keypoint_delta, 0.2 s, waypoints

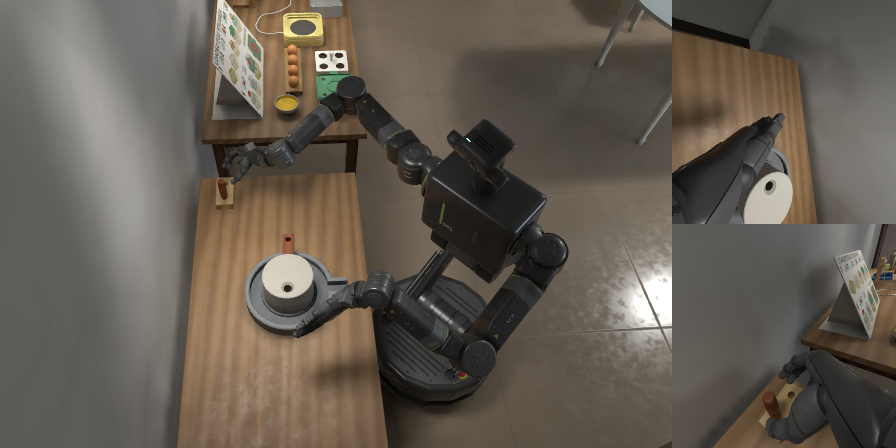R -311 1397 1200, -63 72 -29, -41 0 91, 56, tips 14 11 125, 24 82 126, 6 83 126, -10 40 66, -21 40 59. L -60 1277 682, -80 21 56, 24 -75 62, 29, tips 55 -104 74, 27 -143 97, 4 -153 102, -18 -145 98, -40 -122 86. Base. Camera 1549, 2 81 58, 100 -2 0

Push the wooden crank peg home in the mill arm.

R495502506499499500500499501t500501500i500500500m500500500r500500499l500500500 L500500500499504498501497503t500500500i500500500m500500500r500500500l500499500 B500500500
